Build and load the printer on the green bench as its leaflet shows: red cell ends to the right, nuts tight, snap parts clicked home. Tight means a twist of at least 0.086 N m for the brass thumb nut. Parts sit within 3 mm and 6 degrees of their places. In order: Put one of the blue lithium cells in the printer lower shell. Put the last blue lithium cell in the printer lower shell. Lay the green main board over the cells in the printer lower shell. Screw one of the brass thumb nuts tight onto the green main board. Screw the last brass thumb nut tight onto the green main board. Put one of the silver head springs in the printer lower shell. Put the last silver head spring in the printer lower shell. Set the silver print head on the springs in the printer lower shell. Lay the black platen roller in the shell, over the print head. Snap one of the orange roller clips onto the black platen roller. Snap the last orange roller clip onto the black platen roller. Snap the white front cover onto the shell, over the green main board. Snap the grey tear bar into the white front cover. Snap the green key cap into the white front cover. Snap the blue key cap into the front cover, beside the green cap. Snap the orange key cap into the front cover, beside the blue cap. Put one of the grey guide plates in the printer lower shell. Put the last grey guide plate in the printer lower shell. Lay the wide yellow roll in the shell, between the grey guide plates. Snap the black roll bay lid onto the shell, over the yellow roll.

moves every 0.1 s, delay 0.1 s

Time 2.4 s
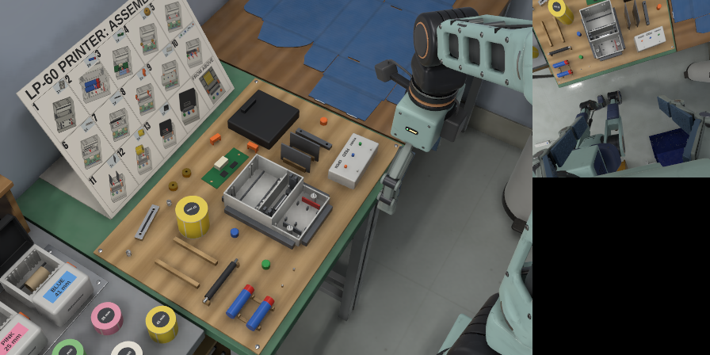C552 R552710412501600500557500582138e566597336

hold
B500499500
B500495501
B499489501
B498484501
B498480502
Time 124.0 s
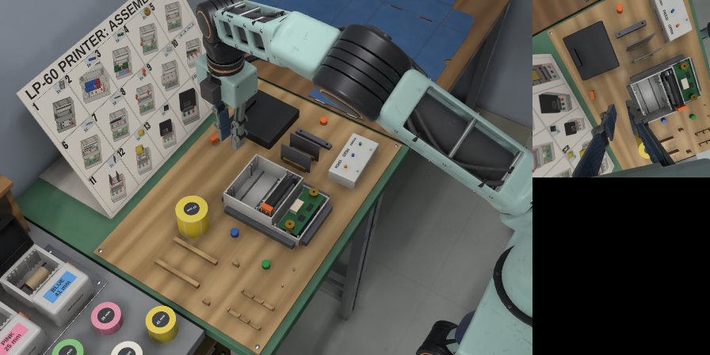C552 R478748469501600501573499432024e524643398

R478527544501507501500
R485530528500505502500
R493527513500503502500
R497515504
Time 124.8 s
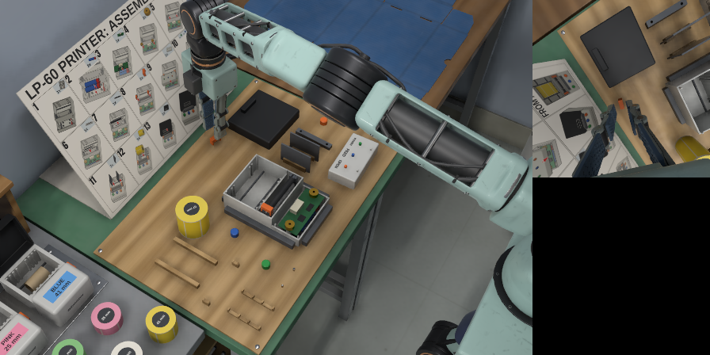C552 R470761484501600501567500425024e523669418

R500510500
R500512500
R500510500
R500507500
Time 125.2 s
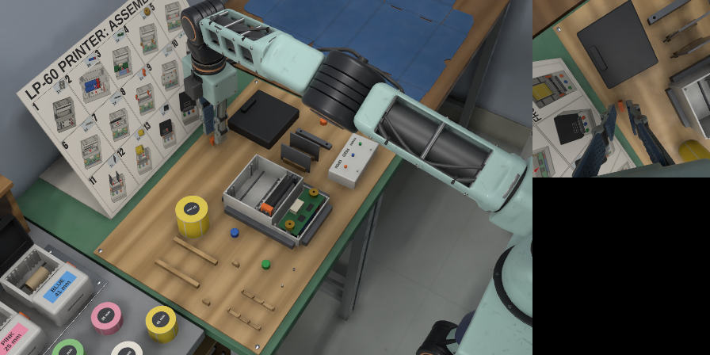C552 R470765484501600501567500425024e523671418

R500505500
hold
hold
R499500500501500500476
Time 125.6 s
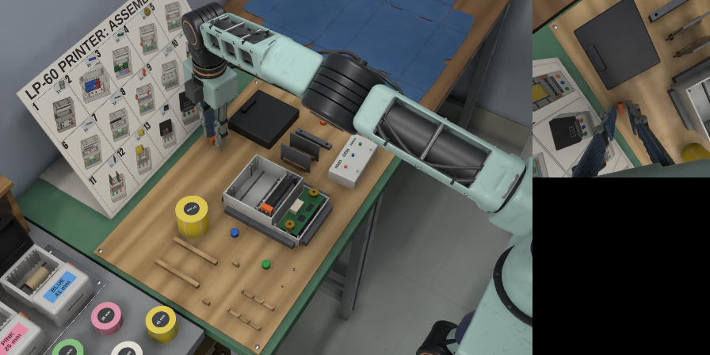C552 R470767484501600501567500425024e523672418

hold
R500500500500500500500
hold
hold
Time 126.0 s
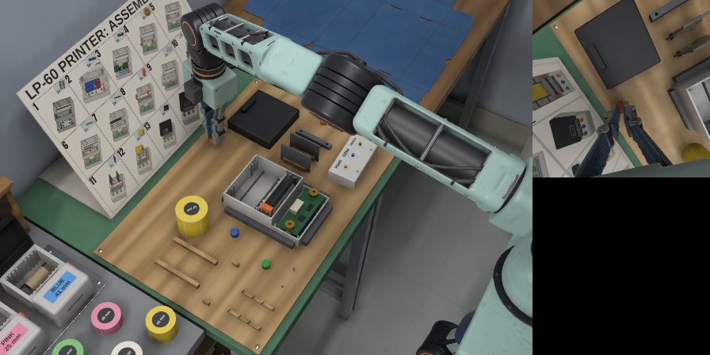C552 R470767485501600501567500425010e523672418

hold
hold
hold
R501491499
R502482498500499500500
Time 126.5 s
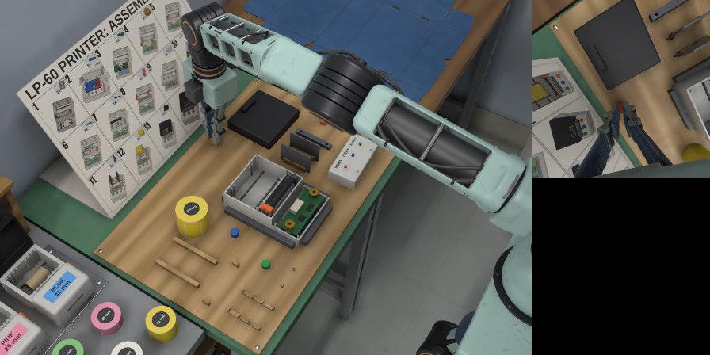C552 R470767485501600501567500425009e523672418

R508473493500493500500e498474486
R516470487500485499500
R522473480500474499500
R527482476500464499500
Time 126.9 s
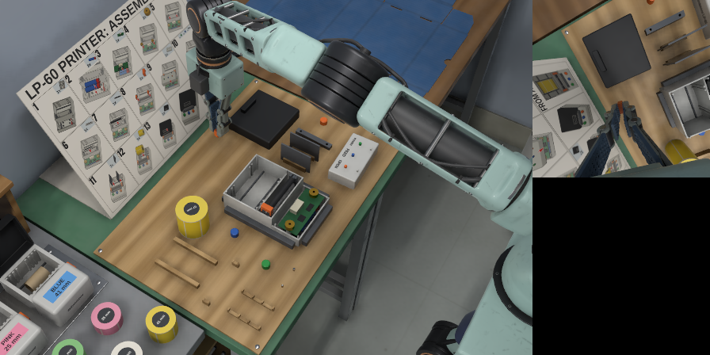C552 R474756482500600501575501434009e523660412

R528490476500460499500
R528494477499458499500
R526497478499458499500
R526499478500458499500
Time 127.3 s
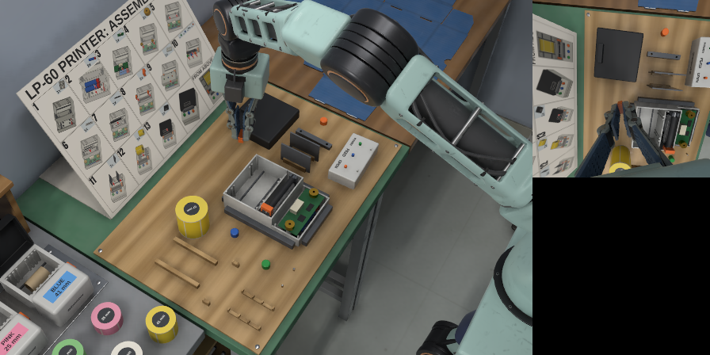C552 R486751472500600501599501486009e528641404

R527500477500458499500
R528500476500458499500
R529500476499459499500
R529500475499461499500
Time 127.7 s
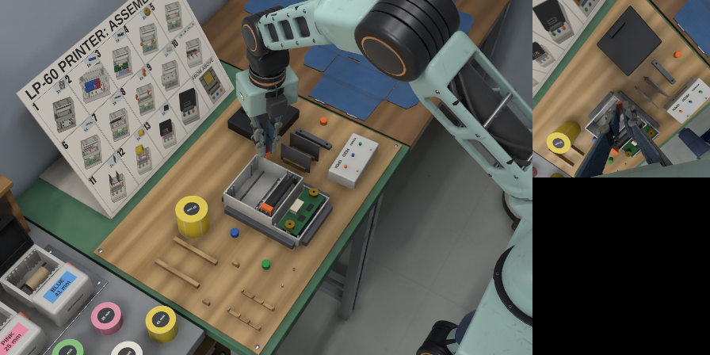C552 R498751462500600502587500548009e537628402

R524501479500470499500
R518503484500480499500
R509503492499491499500
R503501498499497500500
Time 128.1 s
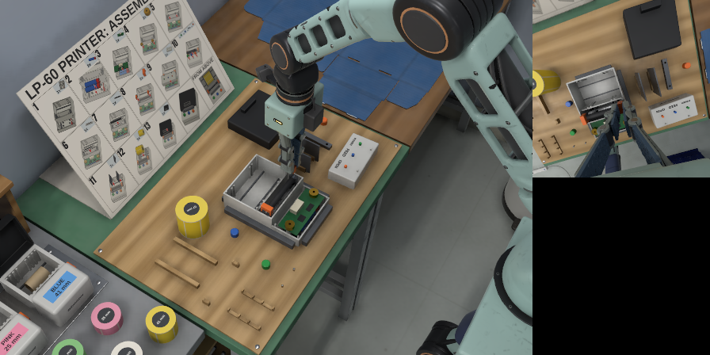C552 R509751453500600501557499582009e546620401

hold
hold
R499504500e495504498
R500507500e494505499
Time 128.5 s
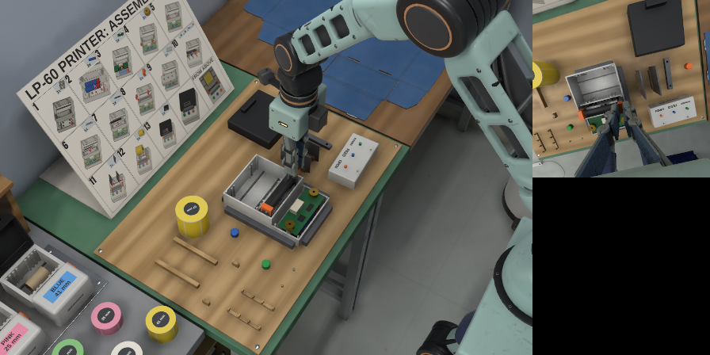C552 R510752452500600500554500584009e546620401

R500507500500500499500e496504501
R500506500
R500506500
R500506500
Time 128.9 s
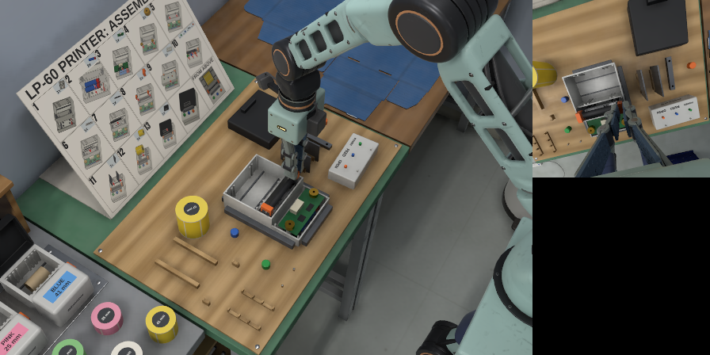C552 R510755452501600500554499584009e544622401

R500508500
R500508500
R500508500
R500509500
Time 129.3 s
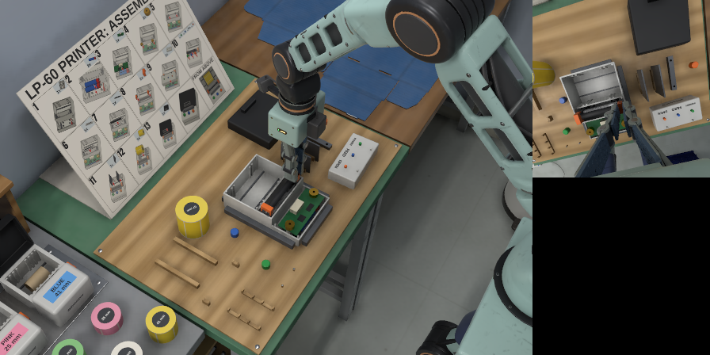C552 R510756452501600500554499584009e544623402

hold
hold
R500506500
R500503500
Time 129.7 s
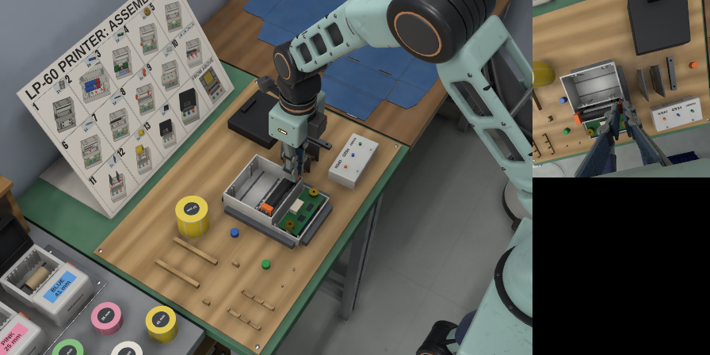C552 R510756452501600500554499584009e544623402

R500500500
R500498500
R500497500
hold
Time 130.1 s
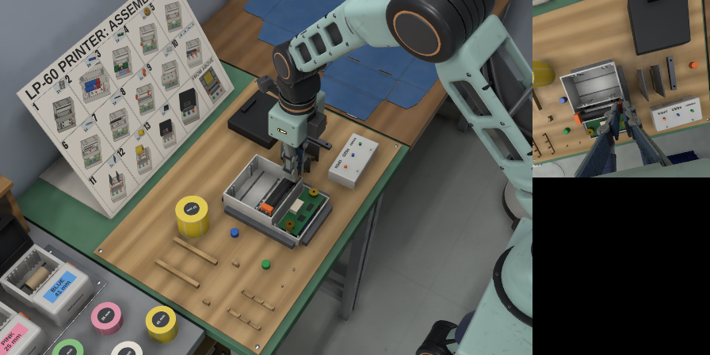C552 R510756452501600500554499584009e544622402

hold
hold
R500501500
R500502500500500500510
R499501500500500500507
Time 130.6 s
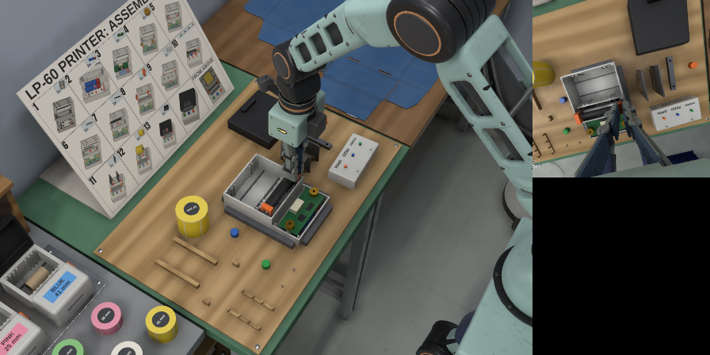C552 R510756452501600501554499584009e544622402

hold
R500501500
hold
hold
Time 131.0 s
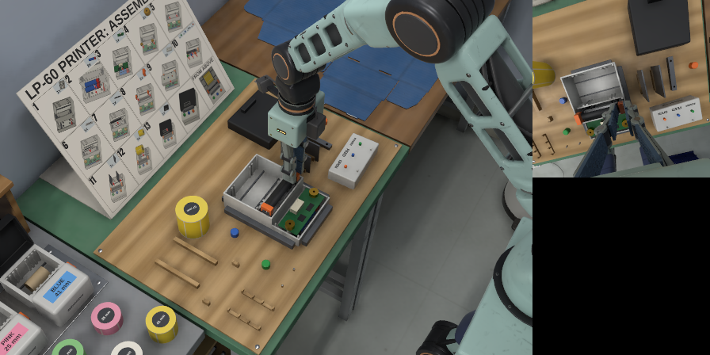C552 R510756452501600501554499584016e544622402

hold
R500498500
R500490500
R502482501500502500500
R509479504500513500500
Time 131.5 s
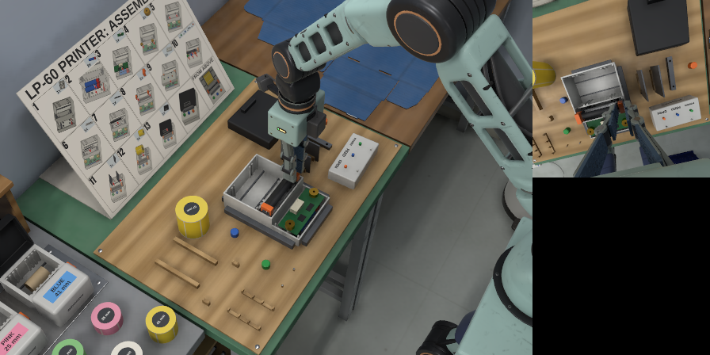C552 R510754452501600501554499584016e545622401

R516482508500527500519
R519490511499538500500
R521497512499546500540
R522500512500549500540
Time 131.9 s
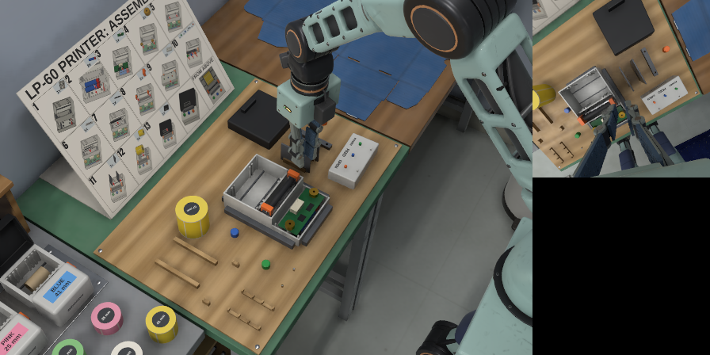C552 R516747456501600500581499558023e548618398

R520500511500549500540e492503495
R519500510500549500540
R518501510500549499540
R518502510500549499540
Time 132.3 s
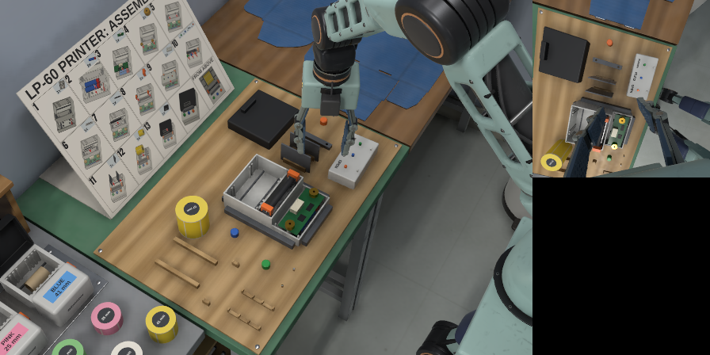C552 R525747461500600500599500486077e545619397

R518503510500549500540
R518505510501550500527
R518508510500550499500
R516511509500549500500
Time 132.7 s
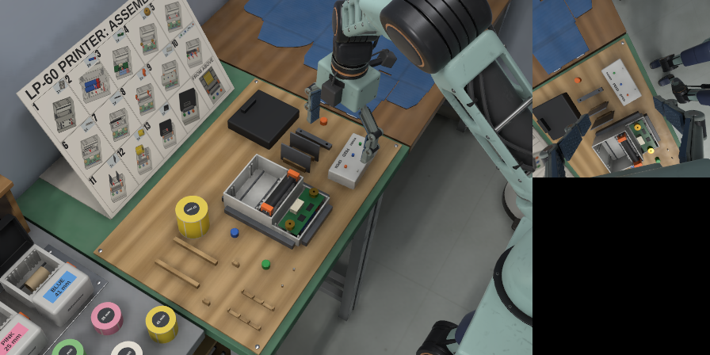C552 R533748465500600501562500421132e541622397

R514514508500549500500e483519503
R512519506500549500500
R509523505500547499500
R506521504500538499500
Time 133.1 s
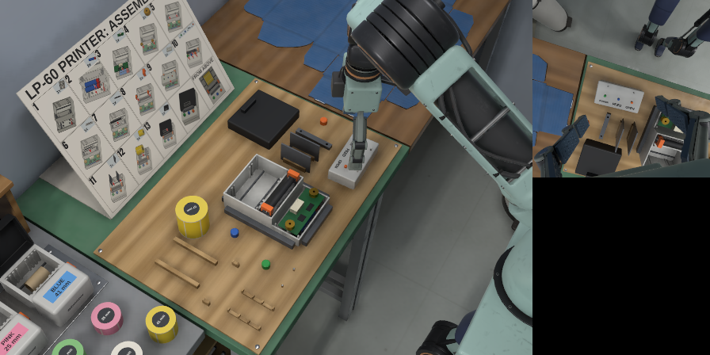C552 R539754469500600500490500400132e534631399

R502516502501526500500
R501509500501513500500
hold
R500500499500500500500
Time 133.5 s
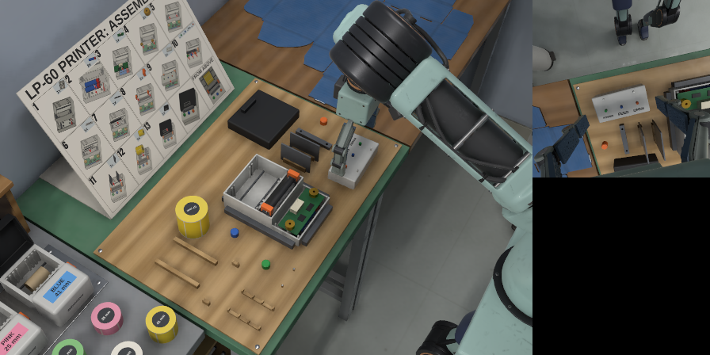C552 R540761470501600501450501413132e529637401

R500500500
hold
R500501500
R500503499
R500511499
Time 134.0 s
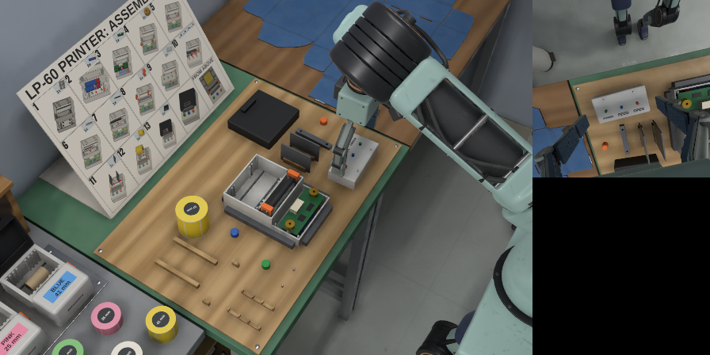C552 R541762470501600501450501413132e529638401

R500518500
R500517501
R500511500
R500507500
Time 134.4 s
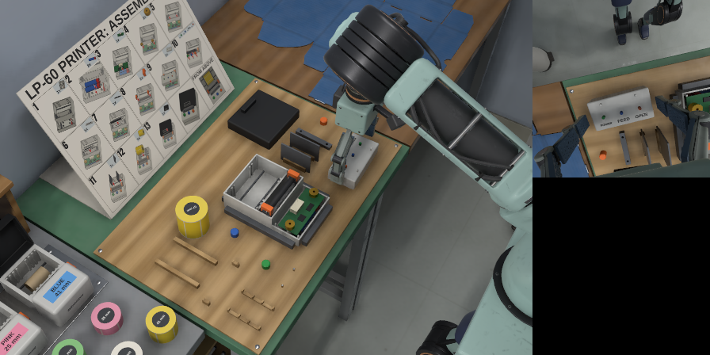C552 R541768470501600500450501413132e528641403

R500505500
hold
hold
R500500500500500500469
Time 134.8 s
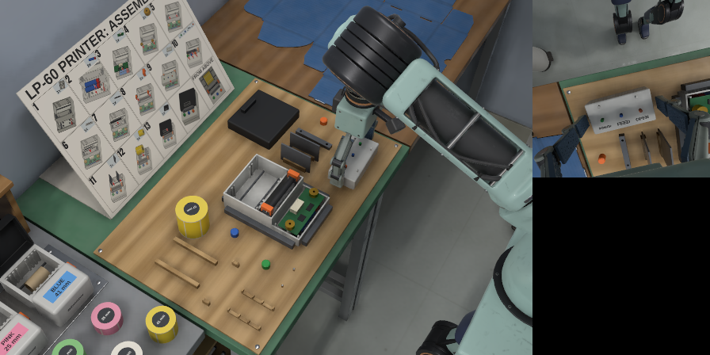C552 R541770470501600501450501413132e528642404

hold
hold
hold
hold
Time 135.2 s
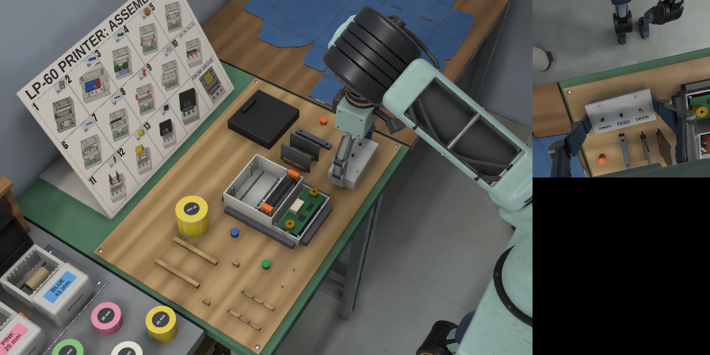C552 R540770470501600500450501413115e528642404

hold
hold
hold
R500491500
R499479500
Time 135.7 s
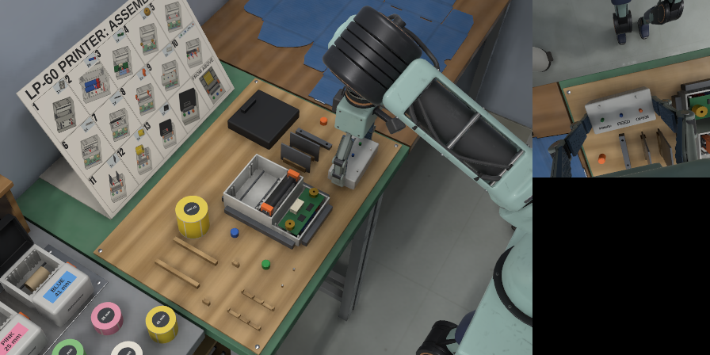C552 R541770470501600500450501413115e528642404

R498465497e504482482
R497455495500497500500e507477477
R494454492500483500500
R491458489499467500500
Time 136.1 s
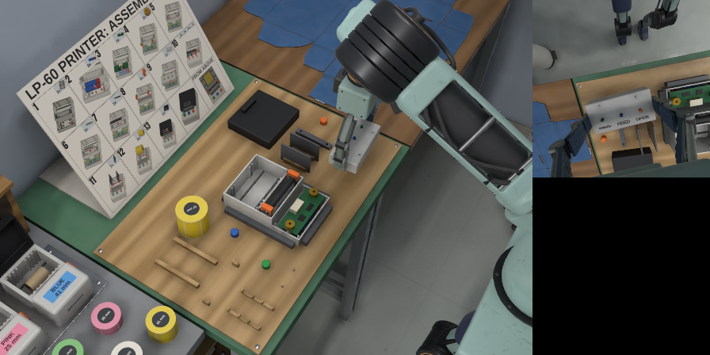C552 R539753468500600502455501411115e530634397

R488465485499457499500
R486472483500453499500
R485480481500452500500
R484486479499453500500
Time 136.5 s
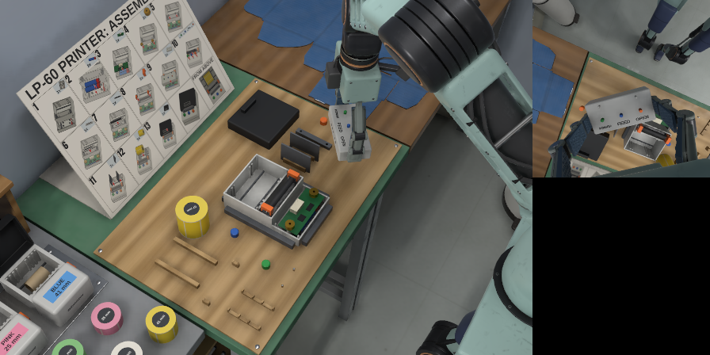C552 R534739461500600502519501402115e540621388

R483491478499452499500
R482496478500451500500e513489491
R482500479500452500500e511491494
R482502477499452500500e511492497
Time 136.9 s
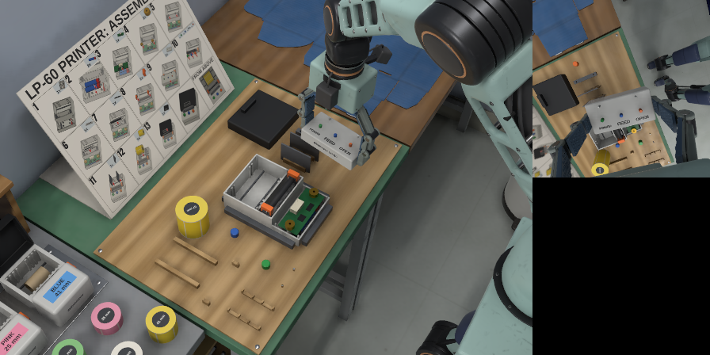C552 R527736452500600501581500441115e548613384

R482506478499452500500
R483510479500452501500
R484514481500452501500
R486519482500452500500
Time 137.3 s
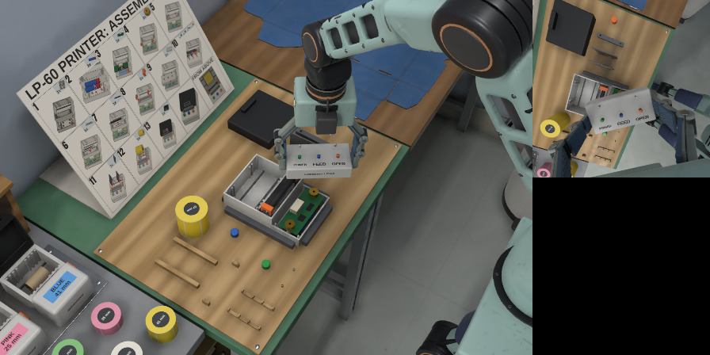C552 R519739442500600501599500513115e552611384

R489527486500453500500
R491532489500455500500
R495529494500464501500
R498522497500475501500
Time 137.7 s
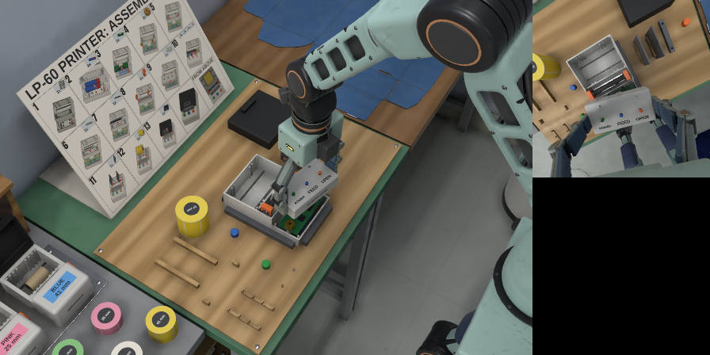C552 R514751436501600501568499573115e549614389

R500511499500488501500
R500503500500496500500
hold
hold
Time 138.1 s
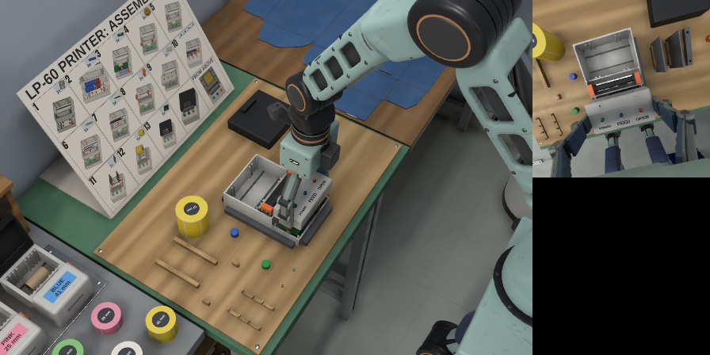C552 R514756436500600501554499584115e548616393

R500504500
R499509500
R499511500
R500510500
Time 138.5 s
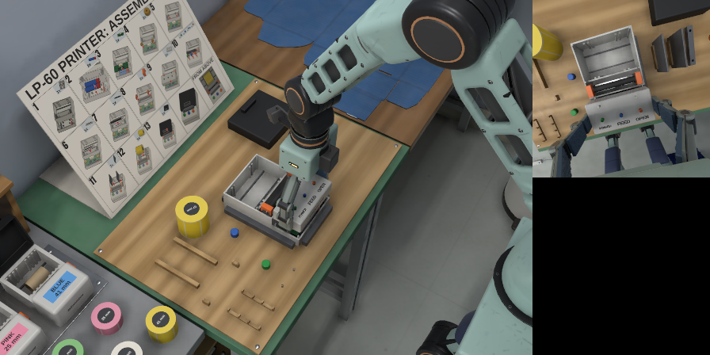C552 R514759436501600501554499584115e546617394

R500509500500500500500
R499508501
R499507501
R500505500
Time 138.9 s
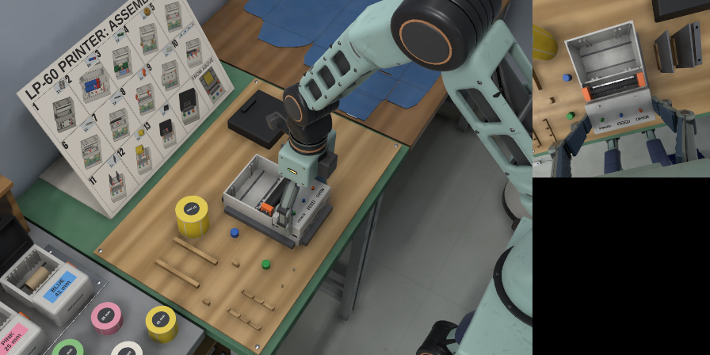C552 R514762436501600500554499584115e544620396

R500504500
R500504500
R500506500
R500508500
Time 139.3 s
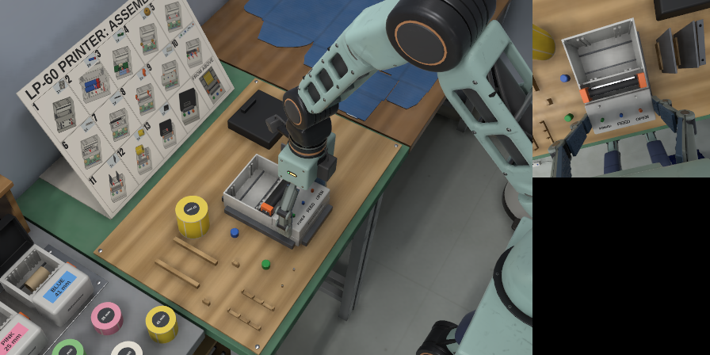C552 R514764436500600501554499584115e543621397

R500511500
R500512500
R500512500
R500511500
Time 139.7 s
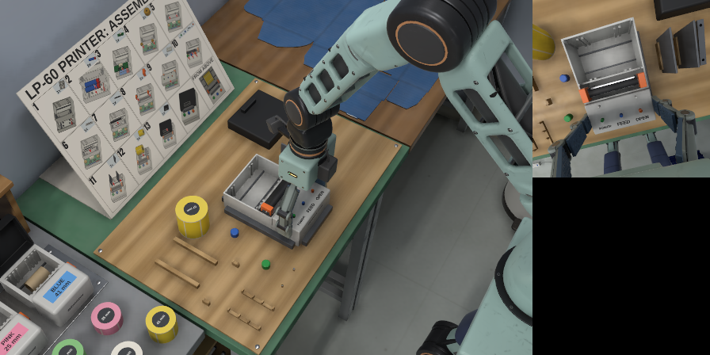C552 R514765436500600501554499584115e543621397

R500507500
R500502500
R500500500
R500498500
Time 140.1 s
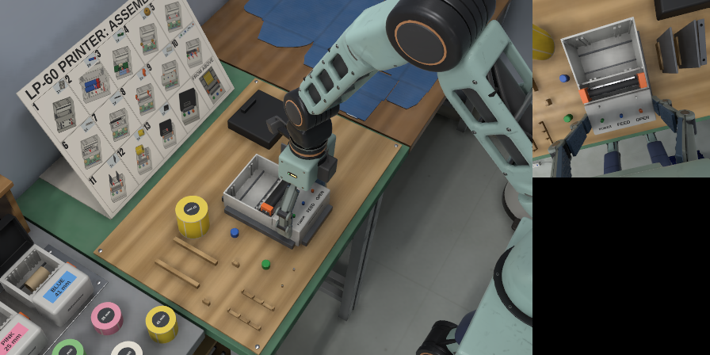C552 R514765436500600501554499584115e543621397

hold
hold
hold
R500500500
R500501500500500500511
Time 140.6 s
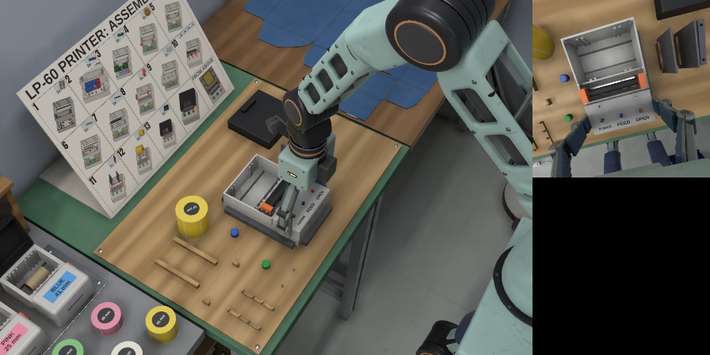C552 R514765436501600500554499584115e543621397

hold
hold
hold
hold
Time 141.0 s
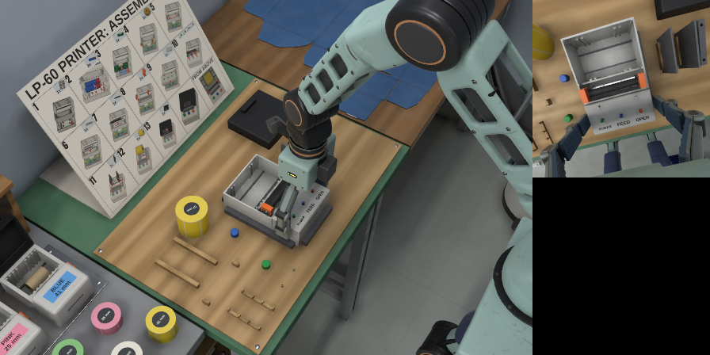C552 R514765436500600501554499584126e543621397

hold
R500492500
R500481501
R501469504e513485486
R502463511500500500494
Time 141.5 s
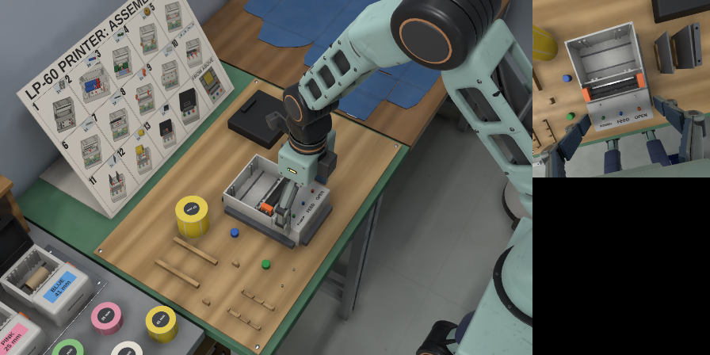C552 R514761436500600501554499584126e545619395

R505471528
R508483546500501500460
R510494555499501500460
R510499557500501499460
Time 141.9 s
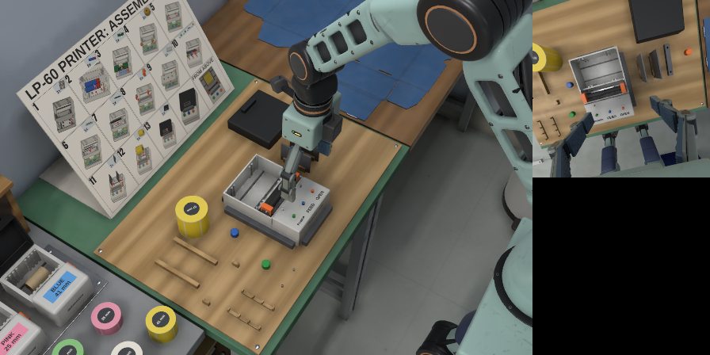C552 R516748448500600501555499584110e550615396

R510504556501501500460
R510509556501501500460
R509520551500501500460
R507529542501501501473
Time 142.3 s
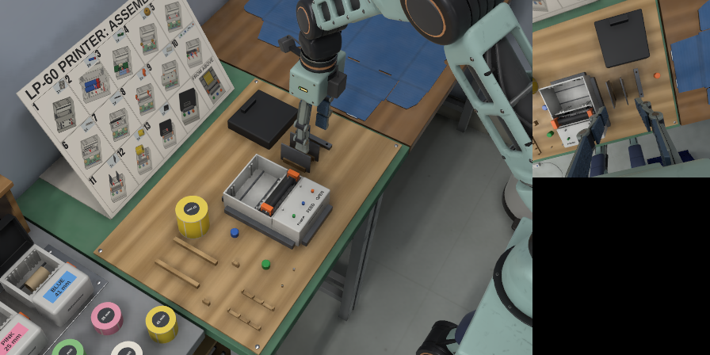C552 R520750473501600500556499583054e548624411

R504530526
R502526511
R500515503501500500500
hold
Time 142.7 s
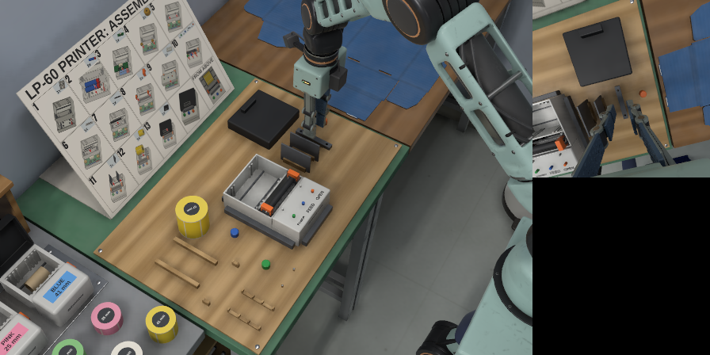C552 R522762486501600500556500583027e546635423

hold
hold
hold
R500505500
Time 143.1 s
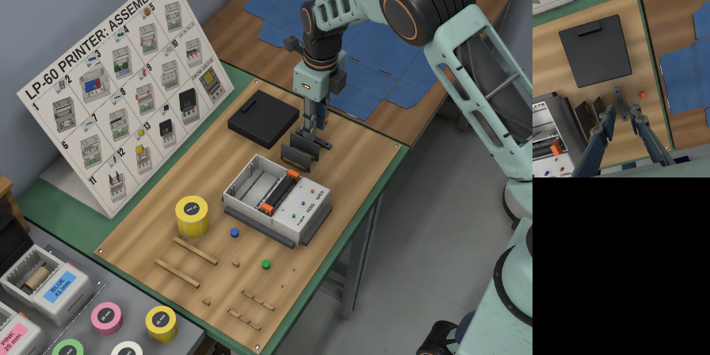C552 R522763486501600501557499582027e546636423

R500510499
R500512500
R500510500e495506501
R500507500
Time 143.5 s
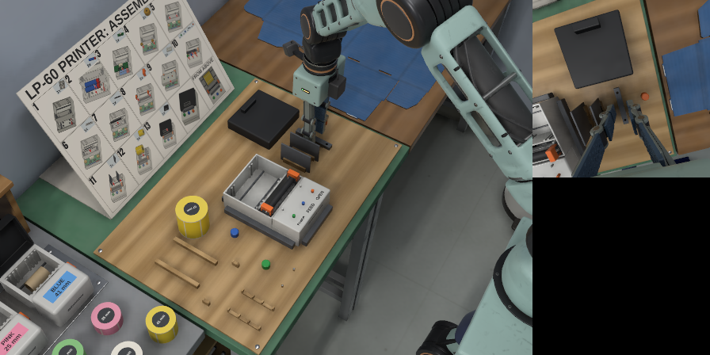C552 R522766486501600501557499582027e545637424

R500505500
hold
R500501500
R499500500500500500473
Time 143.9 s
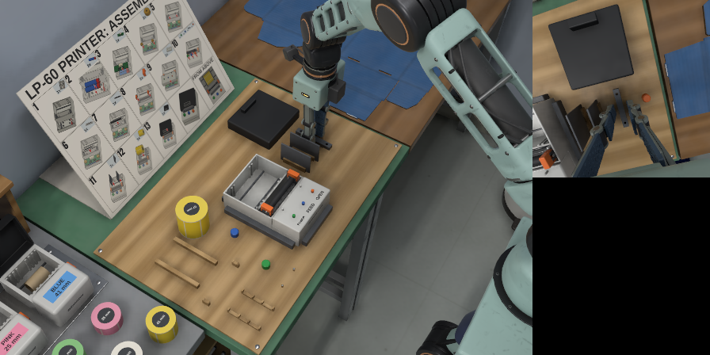C552 R522769486501600501556499583027e544639424

R500500500
hold
hold
hold
